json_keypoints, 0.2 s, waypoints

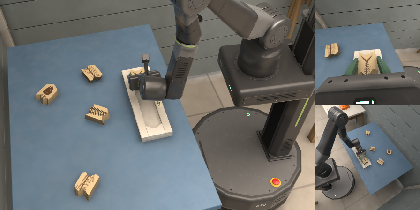R 495 -44 63, 8 -83 -55, -99 -10 0, 55. Base. Camera 604 971 1112, -11 -63 -77, -99 17 1
{"arm": {"points": [485.0, 55.7, 128.2, 532.4, -40.5, 62.5, 457.6, -48.1, 62.8]}, "base": [0.0, 0.0, 0.000]}

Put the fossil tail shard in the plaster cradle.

{"arm": {"points": [486.2, 55.3, 124.2, 528.3, -41.9, 59.0, 463.4, -47.9, 58.7]}}
